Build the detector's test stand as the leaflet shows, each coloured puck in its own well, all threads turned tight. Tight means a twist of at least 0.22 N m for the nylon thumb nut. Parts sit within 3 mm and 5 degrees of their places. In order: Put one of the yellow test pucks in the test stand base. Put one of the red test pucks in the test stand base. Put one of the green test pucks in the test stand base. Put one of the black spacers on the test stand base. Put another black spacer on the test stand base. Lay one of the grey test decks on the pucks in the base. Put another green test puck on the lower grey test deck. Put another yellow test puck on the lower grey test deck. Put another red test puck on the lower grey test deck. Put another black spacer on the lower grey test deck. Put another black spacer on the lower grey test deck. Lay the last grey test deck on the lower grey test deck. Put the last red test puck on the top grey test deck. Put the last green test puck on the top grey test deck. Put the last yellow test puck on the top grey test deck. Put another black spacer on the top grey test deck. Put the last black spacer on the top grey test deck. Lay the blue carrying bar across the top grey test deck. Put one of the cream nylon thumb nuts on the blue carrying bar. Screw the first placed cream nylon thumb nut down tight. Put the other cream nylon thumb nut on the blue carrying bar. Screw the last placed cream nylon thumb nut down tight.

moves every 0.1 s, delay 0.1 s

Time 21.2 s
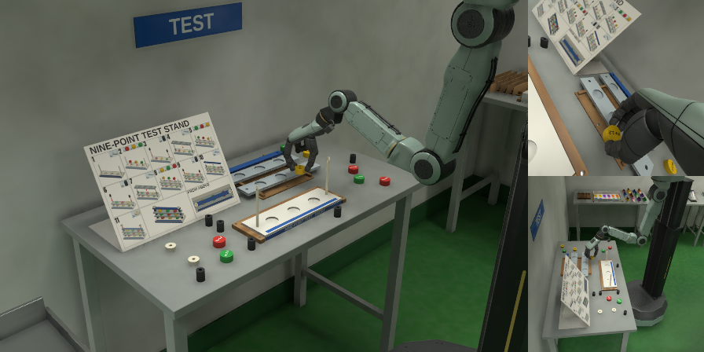C525 R532699685500600501407500537028t520533648i531580650m508580650r486551567e620668621

R493498449499497500500
R493498450
R492498451499498501500
R492499452499498501500
R494503457499498500500
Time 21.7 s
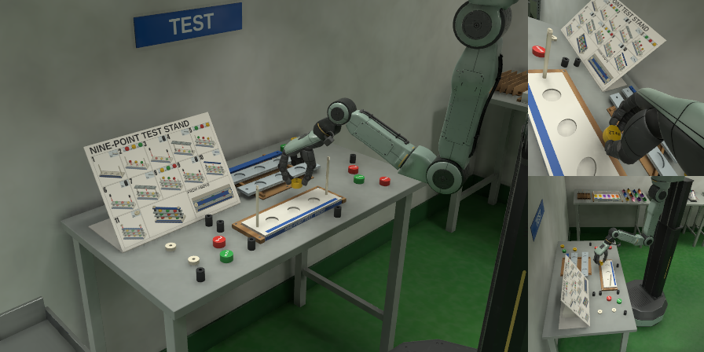C525 R528698657500600501406500534028t520533648i531580650m508580650r486551567e628670612

R495506464499498500500
R496510473
R497512482
R498513490t501511497m499494498
R500511496t501508498i499495499
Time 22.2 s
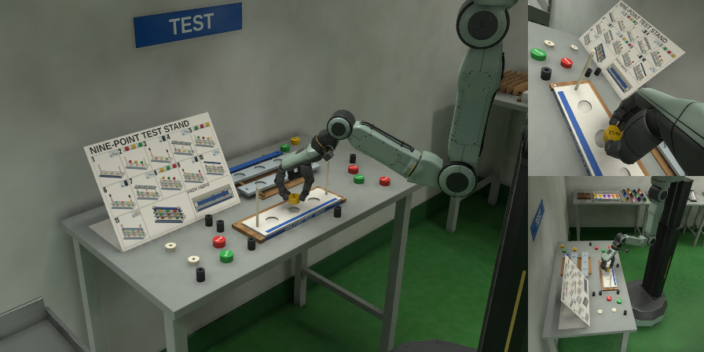C525 R525702639500600500405500532028t520533648i531580650m508580650r486551567e633670609

R500506499
Rt501509498m500495499
hold
hold
R500501501
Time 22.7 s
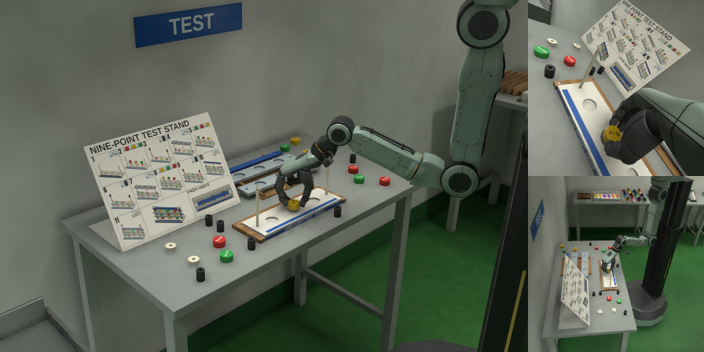C525 R525705638500600500405500532028t520533648i530580650m508580650r486551567e635670609

R500503501
R500505500
R500505500
R500505500
R500505500
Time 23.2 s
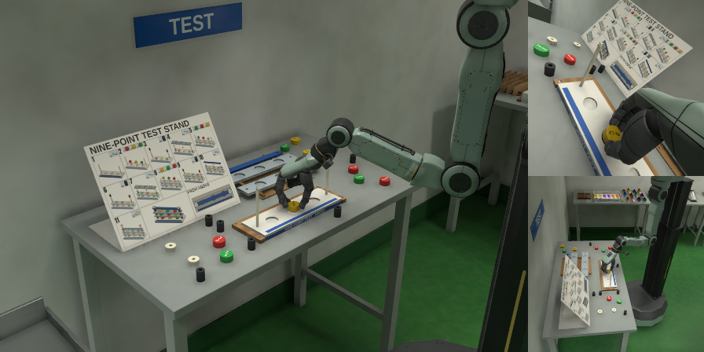C525 R525706638500600500405500532028t520533648i530580650m508580650r486551567e635670609

hold
R500501500
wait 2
Rt500507498i500497499m500496498
Rt500502500i500499500m500499500
Rt500499500i500501500m500501500
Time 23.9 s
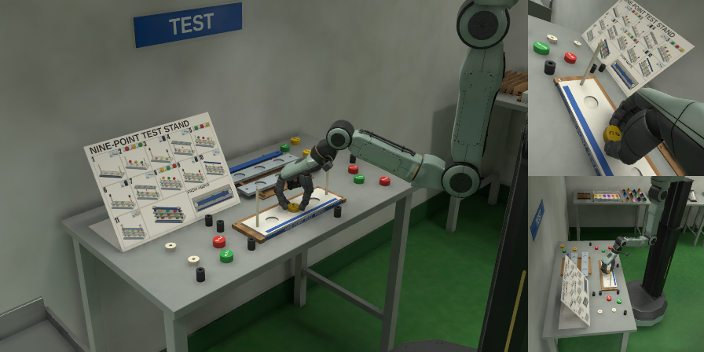C525 R525708638500600500405500532029t520532648i530580650m508580650r486551567e635670609

hold
Ri500501500m500501500
Rt500499500i500501500m500501500
Rt500497500i500503500m500503500
Rt500495500i500504500m500504500
Rt500497500m500504500r500499503
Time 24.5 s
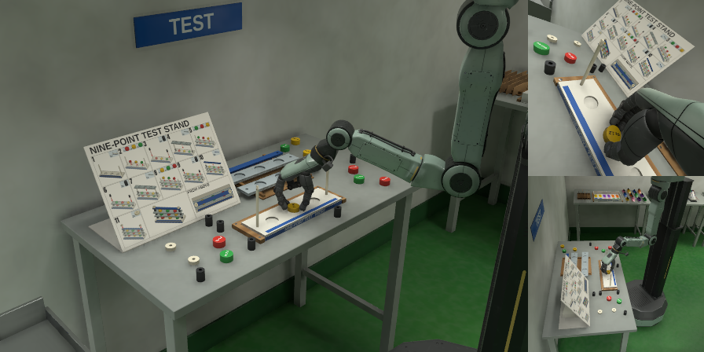C525 R525708638500600500405500532034t519530649i531583650m508582650r486551567e635670609

Rr500499506
R500498500r500499506
R500489499t500496500i500503500m500503500r500499507
R500479497500499500500r500499506
R499472489i500503500r500499505
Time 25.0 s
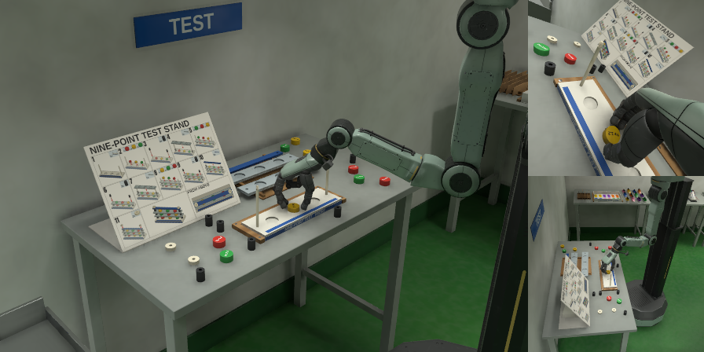C525 R525706638500600500405500532041t519526649i531586650m508587650r487550574e635670609

R497471480500498500500
R495478468500497499500
R494487457500497499500
R493496451500497500500
R492501449500496500500
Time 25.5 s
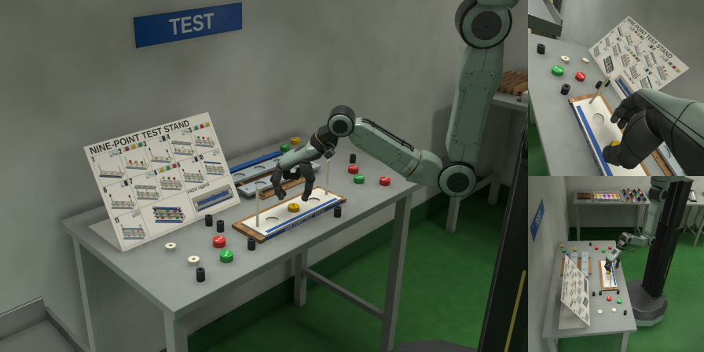C525 R523693624500600500404500528047t519523649i531589650m508589650r487549579e632670609

R489503449499496500500
R484504452499497500500
R476505461499497500500
R467505471499496500500
R458504484499496500500
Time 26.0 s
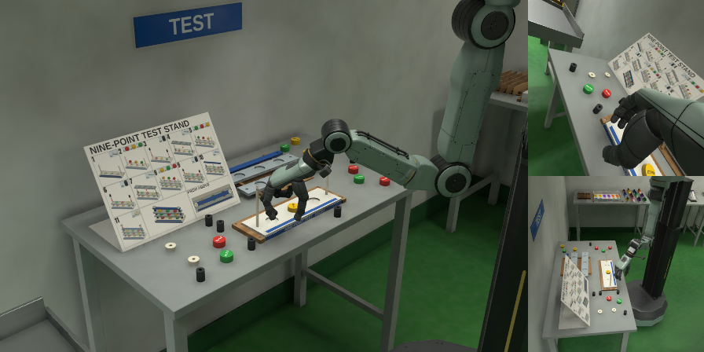C525 R513695596500600501402500521047t519523649i531589650m508589650r487549579e620669607

R451503495499497500500
R448503502499497501500
R449503506500496501500
R454504507500497501500
R459504506500498501500
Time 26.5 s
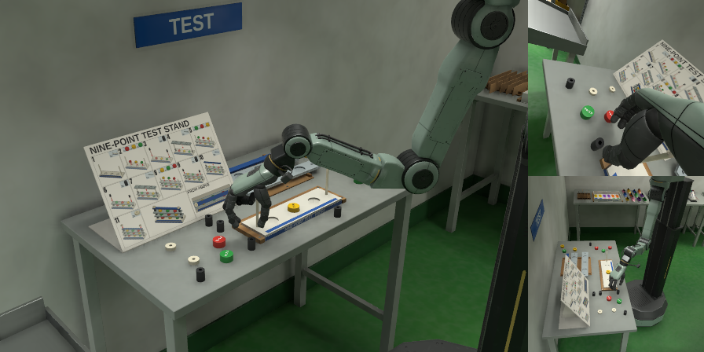C525 R489697594501600500401501515047t519523649i531589650m508589650r487549579e601665605

R467505505500498501500
R475507504
R484508504
R492508503
R497505502
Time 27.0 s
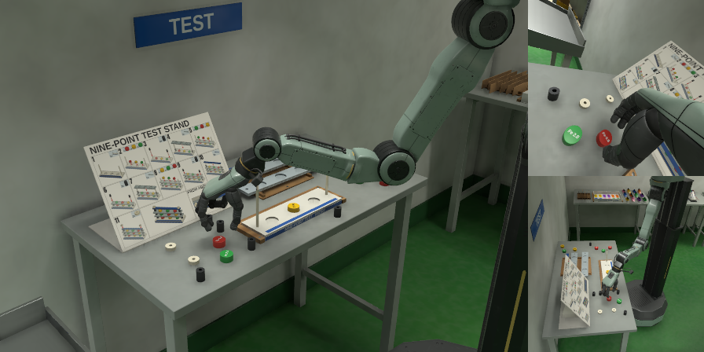C525 R473701595501600500401501512047t519523649i531589650m508589650r487549579e587659605

hold
R500500501
hold
hold
hold
R500508500
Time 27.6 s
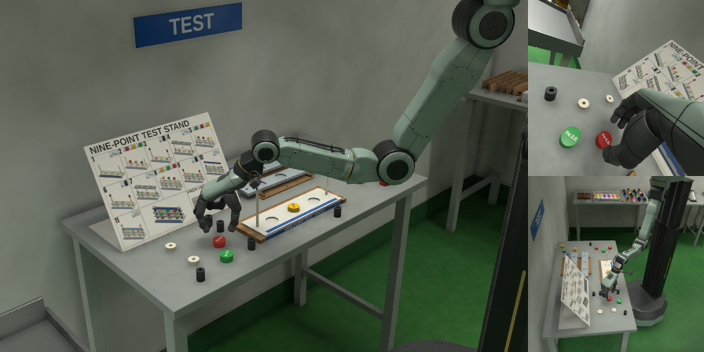C525 R472702596500600500401500512047t519523649i531589650m508589650r487549579e587659605

R500516500
R500518500
R500516500t500502500i500498500m500498500
R500512500t500504499m500498499
R501509501t500502500m500499500
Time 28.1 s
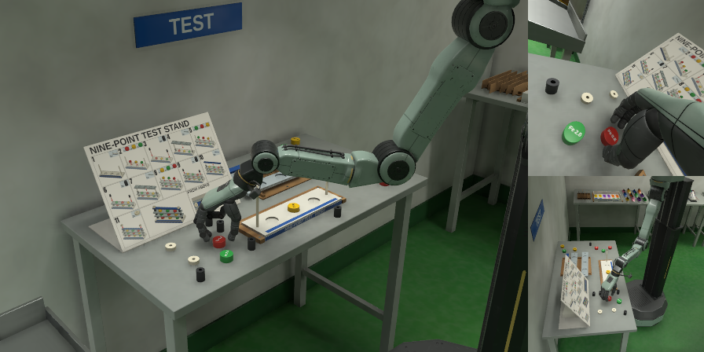C525 R472710596500600501401500512045t519524649i531588650m508588650r487549579e587659605

hold
R500501500
hold
Rt500502500i500496500m500496500
Rt500506500i500492500m500492500
Rt500509500i500494500m500494500
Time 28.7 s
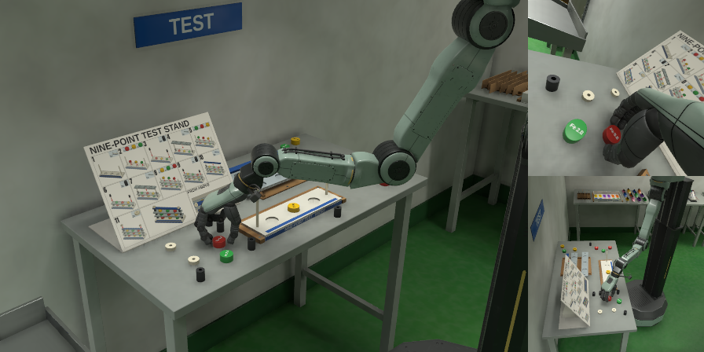C525 R472712596500600500401500512040t519526649i531585650m508585650r487549579e588659605

R500500500499499500500t500504500i500494500m500494500
Rt500499500i500498500m500496500
R500500500500500500500t500503499i500496499m500497499
Rt501511498i499495499m500496498r500500496
Rt501514497i499495499m500496498
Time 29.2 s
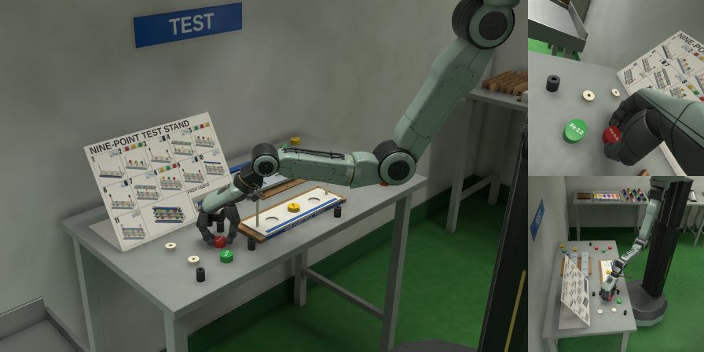C525 R472712596500600500401500511030t519530649i531579650m508579650r487549579e588659605

Ri499495498
Rt501514497i499492498m500493498r500500497
Rr500500497
Rr500500497
Rr500501497
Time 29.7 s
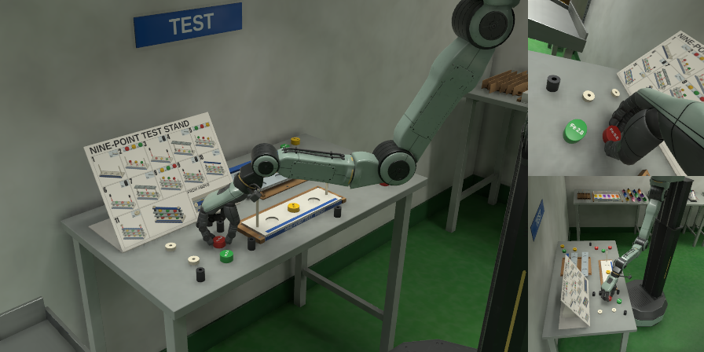C525 R472712596500600500401500511028t519532648i531579650m508578650r487549573e588659605

R500494501
R500484502r500501497
R500476507
R500472516r500501497
R500476527
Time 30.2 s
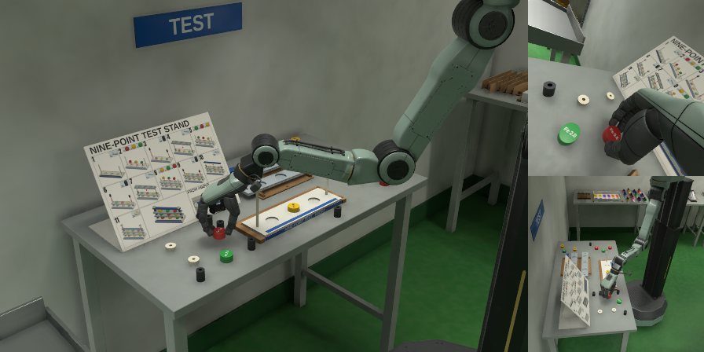C525 R472702599500600500401500512028t519532649i531579650m508578650r487550569e587659606

R499484539t502515496i499492498r500501499
R500492547
R501498551
R506501546m500493497
R513501537
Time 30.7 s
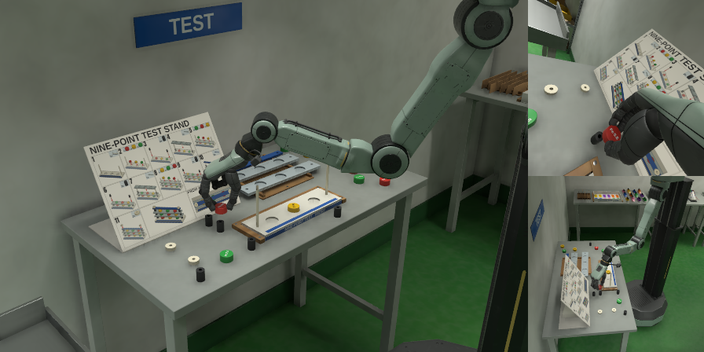C525 R472698622500600500401500511027t520532648i531579650m508578650r487551568e586658613

R523502524
R533502511
R540502500
R545502491
R544503486
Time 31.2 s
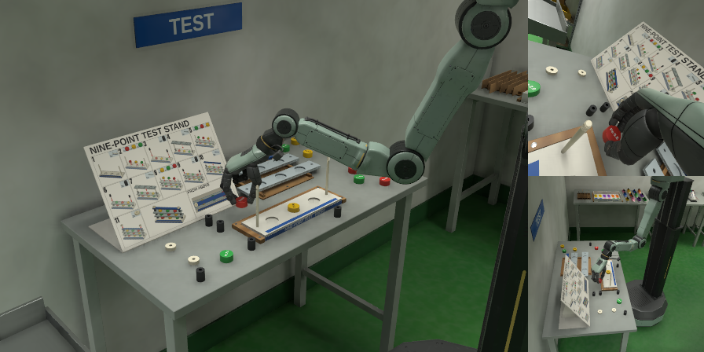C525 R489699630500600500401500511028t520532648i531579650m508578650r487551568e598664616

R539504485
R532506488
R526509491
R517510493
R509510496
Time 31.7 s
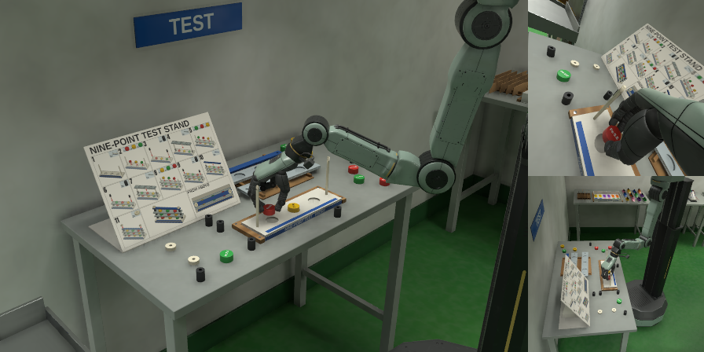C525 R507702623500600500401500512028t520532648i531579650m508578650r487551568e618669612

R504508499
hold
hold
hold
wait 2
R499502500
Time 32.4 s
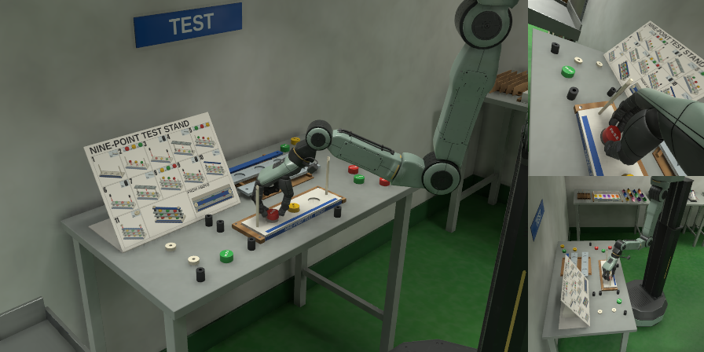C525 R509705623500600500401500512028t520532648i531579650m508578650r487551568e621669611

R499504500
R499505500
R500505500
R500505500
R500504500
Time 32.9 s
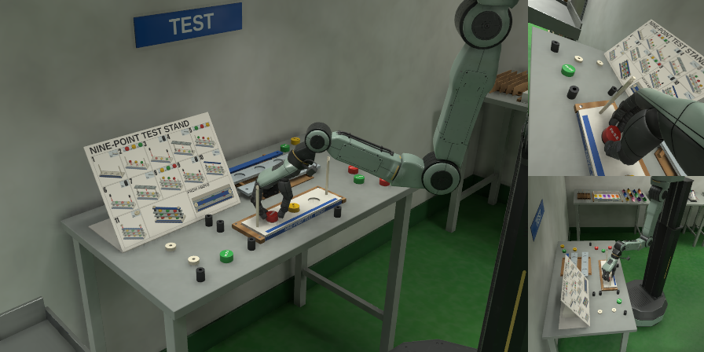C525 R508707623500600500401500511028t520532648i531579650m508578650r487551568e621669611

R500502500
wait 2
R500500500t501508498i499496499m500497499
Rt500501500i500499500m500499500
Rt500499500i500501500m500501500
hold
Rt500499500i500501500m500501500
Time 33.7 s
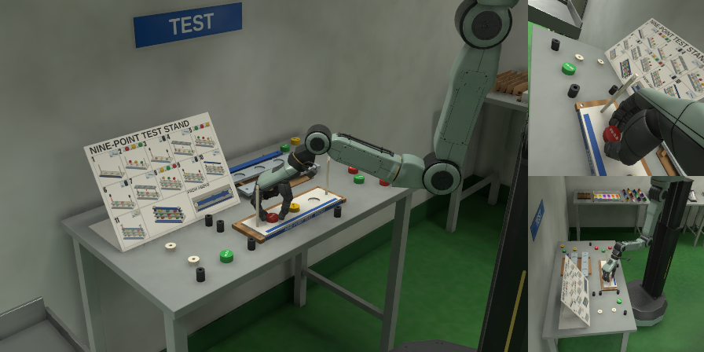C525 R508708623500600500401500512030t520530649i531580650m508579650r487551568e622669611

Ri500501500m500501500
Rt500496500i500506500m500506500r500500501
Rt500496500r500498506
Rt500497500i500504500r500499506
Rt500499500r500499507
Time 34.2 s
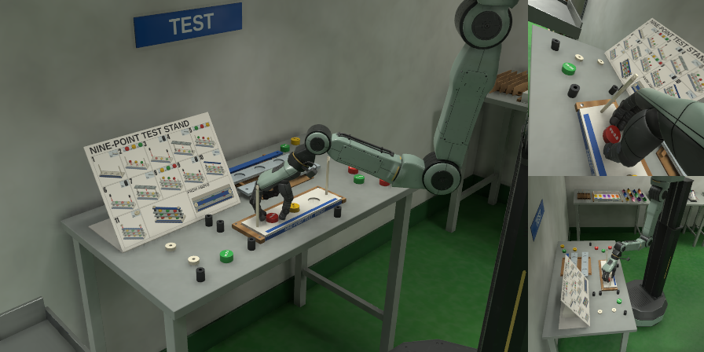C525 R508708623500600500401500512039t519527649i531585650m508584650r487551570e622669611

R500494501t500499500i500502500m500502500r500499506
R501484501t500497500i500503500m500504500r500499505
R502476506r500499503
R503472513500501500500
R505474523501503500500
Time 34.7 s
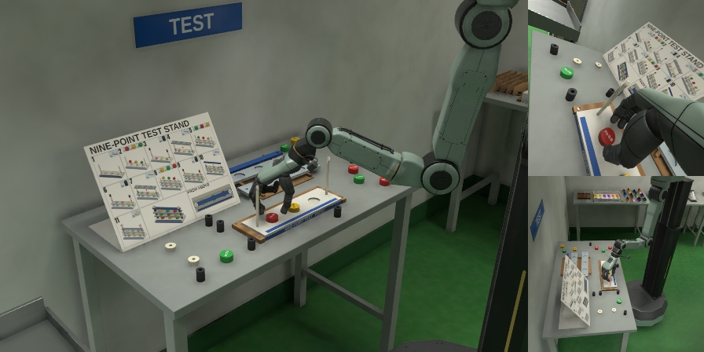C525 R509702624500600500401500512046t519524649i531589650m508589650r487549579e621669611

R508481535501504500500
R510490543501504499500
R512497547501503499500
R512501549501504499500
R512503550501504500500
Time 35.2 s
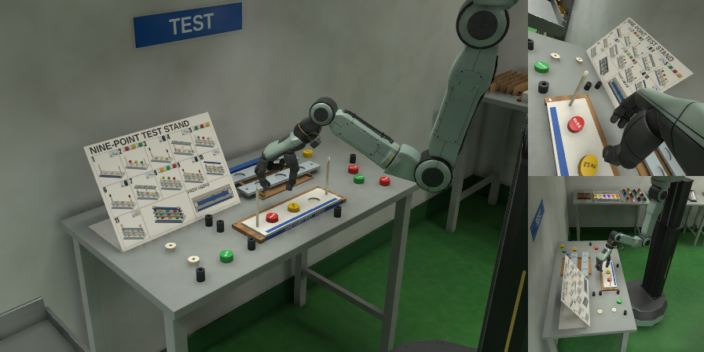C525 R514693646500600501402500518047t519523649i531589650m508590650r487548579e618669616

R512503550501504500500
R513503549501504499500
R517502547502504499500
R523503544502505500500
R530503538501505500500
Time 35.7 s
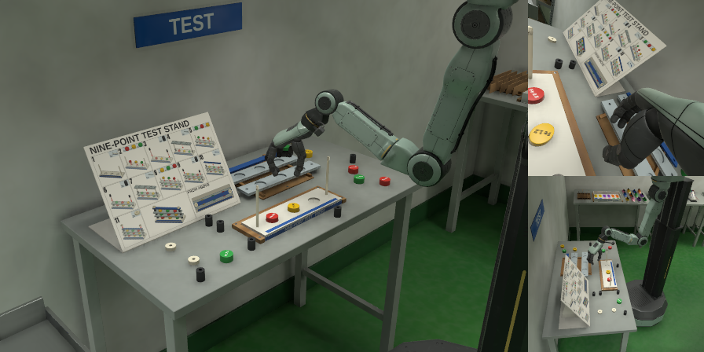C525 R521695671501600502403500525047t519523649i531589650m508590650r487548579e617668621

R539503531501504499500
R544503523502504499500
R547503516501504500500
R549502512501504500500
R550502510501504499500
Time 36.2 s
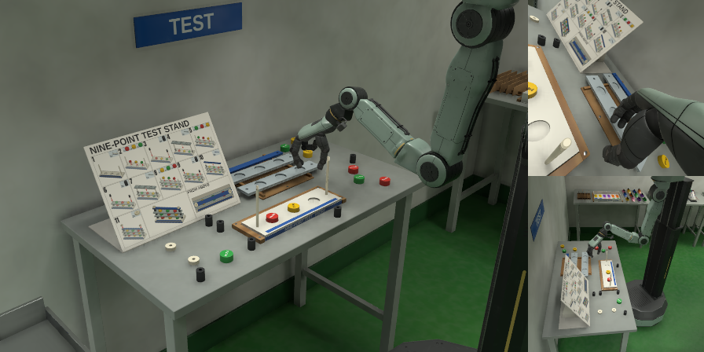C525 R543696687501600503406500533047t519523649i531589650m508590650r487548579e625669619

R549503510501504498500
R548503510501504499500
R544504510501504499500
R540504509501504499500
R533505507
